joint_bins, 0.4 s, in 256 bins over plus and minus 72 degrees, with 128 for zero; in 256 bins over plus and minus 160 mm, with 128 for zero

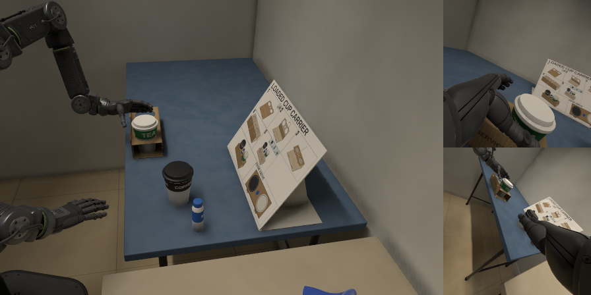R joints 60 57 -88 128 54 -34 11, 390 -60 877, 8 19 -98, 39 90 20, 25, tips 47 87 63, 23 120 81, 4 129 85, -15 122 81, -33 101 74. L joints 22 97 -93 112 110 65 49, 362 476 878, 84 -41 -35, -49 -86 -16, 81, tips 13 23 96, 17 -102 96, 3 -103 97, -11 -103 95, -24 -99 77. Torso joints 719. Base. Camera 792 -604 1550, -10 81 -57, 99 15 4

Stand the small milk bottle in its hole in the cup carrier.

128 128 128 128 128 128 128 81 128 128 128 128 128 128 128 128 128 128 128 128 128 128 128 128 153 133 144 126 121 136 255 128 128 128 128 128 128 128 128 128 128 128 128 128 128 128 128 128 128 128
